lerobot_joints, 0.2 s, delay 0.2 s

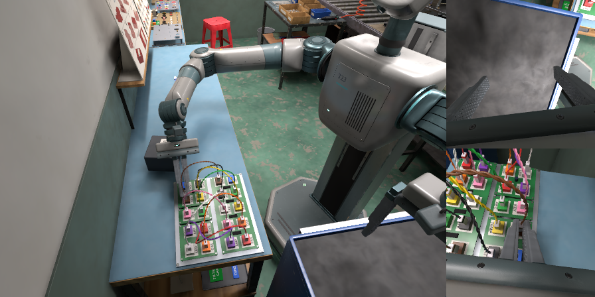R joints 81 40 -85 94 -81 52 -23, 694 -72 857, 19 63 -75, 95 -32 -3, 8. L joints 129 68 -101 117 -66 106 -130, 451 399 1064, 0 0 -100, 0 -100 0, 128. Torso joints 593. Base. Camera 805 403 1509, -33 -63 -70, -88 47 -1
{"right_j1.pos": 81.1, "right_j2.pos": 39.5, "right_j3.pos": -84.6, "right_j4.pos": 93.6, "right_j5.pos": -80.7, "right_j6.pos": 51.6, "right_j7.pos": -22.7, "right_grip.pos": 6, "left_j1.pos": 128.6, "left_j2.pos": 68.3, "left_j3.pos": -101.3, "left_j4.pos": 116.6, "left_j5.pos": -66.0, "left_j6.pos": 105.6, "left_j7.pos": -129.8, "left_grip.pos": 100, "t1.pos": 592.8, "forward.pos": 0.0, "left.pos": 0.0, "turn_left.pos": 0.0}

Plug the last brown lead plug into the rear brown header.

{"right_j1.pos": 80.3, "right_j2.pos": 39.9, "right_j3.pos": -85.1, "right_j4.pos": 94.8, "right_j5.pos": -83.1, "right_j6.pos": 49.7, "right_j7.pos": -22.1, "right_grip.pos": 0, "left_j1.pos": 128.5, "left_j2.pos": 68.2, "left_j3.pos": -101.3, "left_j4.pos": 116.4, "left_j5.pos": -66.1, "left_j6.pos": 105.6, "left_j7.pos": -129.9, "left_grip.pos": 100, "t1.pos": 592.5, "forward.pos": 0.1, "left.pos": 0.1, "turn_left.pos": 0.0}
